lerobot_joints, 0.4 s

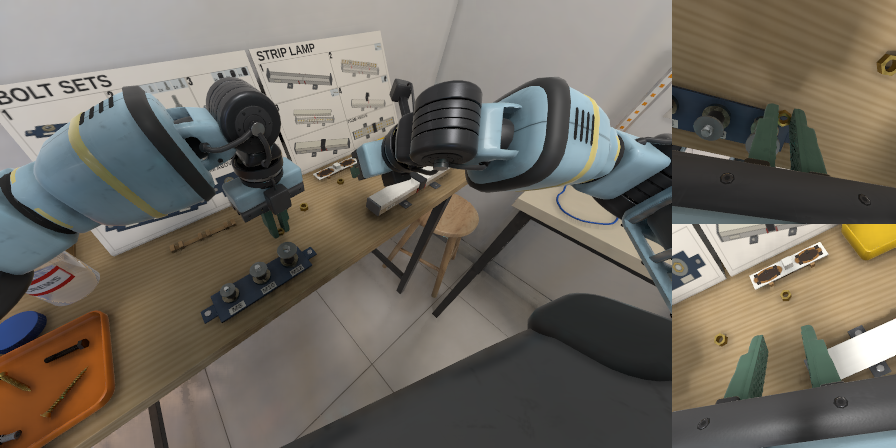R joints 118 54 -72 128 -128 84 67, 566 -213 917, 71 6 -70, 8 -100 -1, 33. L joints 124 8 -80 83 -92 99 97, 526 -20 856, 0 -2 -100, 37 -93 1, 13. Torso joints 280. Base. Head -20 48. Camera 226 -27 1178, 63 -23 -74, -34 -94 0
{"right_j1.pos": 117.6, "right_j2.pos": 54.1, "right_j3.pos": -72.1, "right_j4.pos": 127.6, "right_j5.pos": -127.9, "right_j6.pos": 83.5, "right_j7.pos": 67.1, "right_grip.pos": 30, "left_j1.pos": 123.7, "left_j2.pos": 7.7, "left_j3.pos": -79.9, "left_j4.pos": 82.8, "left_j5.pos": -92.0, "left_j6.pos": 98.9, "left_j7.pos": 96.7, "left_grip.pos": 11, "t1.pos": 279.5, "forward.pos": 0.0, "left.pos": 0.0, "turn_left.pos": 0.0, "pan.pos": -20.0, "tilt.pos": 48.0}

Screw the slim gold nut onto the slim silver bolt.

{"right_j1.pos": 117.3, "right_j2.pos": 54.0, "right_j3.pos": -72.3, "right_j4.pos": 127.5, "right_j5.pos": -128.2, "right_j6.pos": 83.4, "right_j7.pos": 67.1, "right_grip.pos": 30, "left_j1.pos": 126.3, "left_j2.pos": 19.9, "left_j3.pos": -81.0, "left_j4.pos": 100.7, "left_j5.pos": -86.3, "left_j6.pos": 98.6, "left_j7.pos": 138.8, "left_grip.pos": 9, "t1.pos": 281.6, "forward.pos": 0.1, "left.pos": 0.0, "turn_left.pos": 0.0, "pan.pos": -20.0, "tilt.pos": 48.0}
